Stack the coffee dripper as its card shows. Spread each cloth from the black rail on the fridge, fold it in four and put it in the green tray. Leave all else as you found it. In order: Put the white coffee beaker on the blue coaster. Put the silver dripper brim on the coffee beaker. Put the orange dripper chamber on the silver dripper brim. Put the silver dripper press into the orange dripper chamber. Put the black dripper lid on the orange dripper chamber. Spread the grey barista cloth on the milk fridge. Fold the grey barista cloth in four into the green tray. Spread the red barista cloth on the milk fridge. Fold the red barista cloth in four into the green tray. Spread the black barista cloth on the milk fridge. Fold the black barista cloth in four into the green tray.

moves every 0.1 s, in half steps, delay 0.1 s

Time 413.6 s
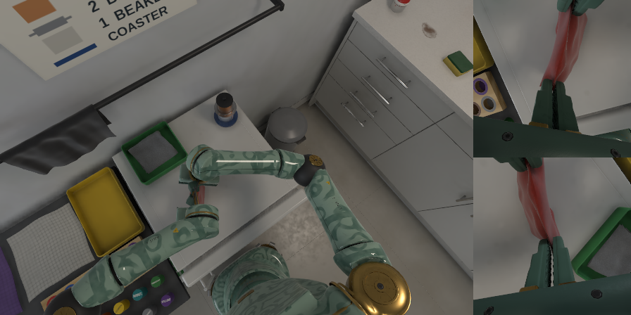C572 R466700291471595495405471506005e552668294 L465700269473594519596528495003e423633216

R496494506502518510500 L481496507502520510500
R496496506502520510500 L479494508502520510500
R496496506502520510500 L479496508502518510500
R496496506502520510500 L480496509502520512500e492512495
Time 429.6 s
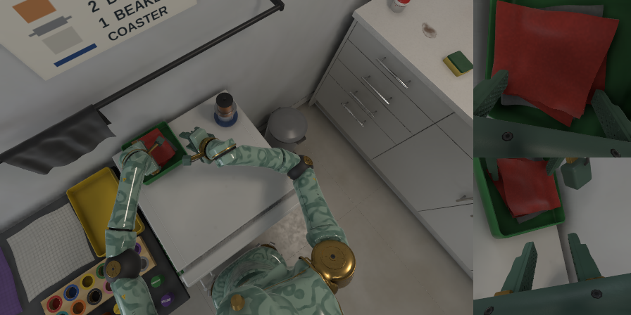C572 R456698329433561543464423553040e555703305 L417727325486591539552540424104e425679232

L492502496
L492500496
L492500496
hold
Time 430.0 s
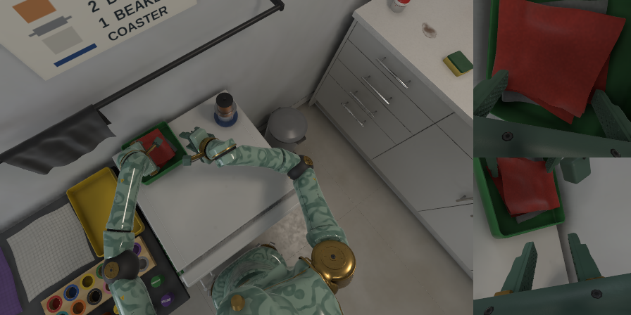C572 R456698329433561543464423553040e555703305 L416727325486591539552540424104e424679231

hold
hold
L495502498
L492502496
L490500495
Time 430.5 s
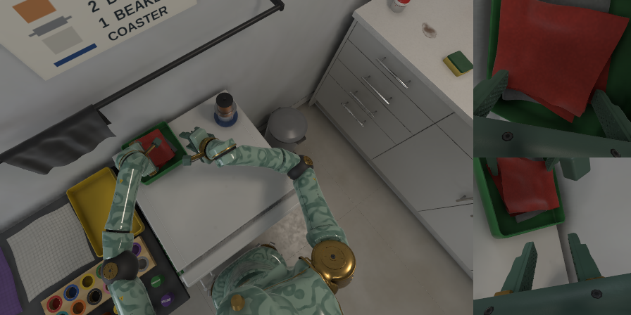C572 R456698329433561543464423553040e555703305 L415727324486591539552540425104e423679231

L490500495
L490502497
L493502498
L493500498
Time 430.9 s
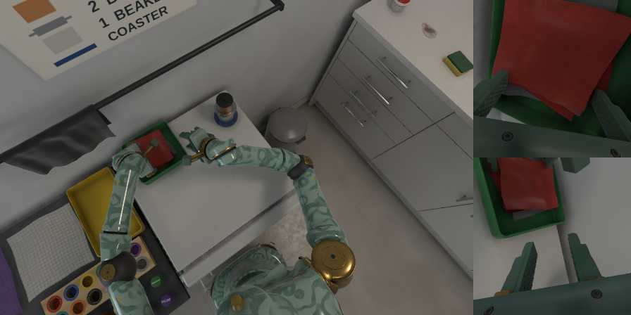C572 R456698329433561543464423553040e555703305 L413727324486591539552540424104e422679230

L490500497e492494496
Le495494498
hold
hold
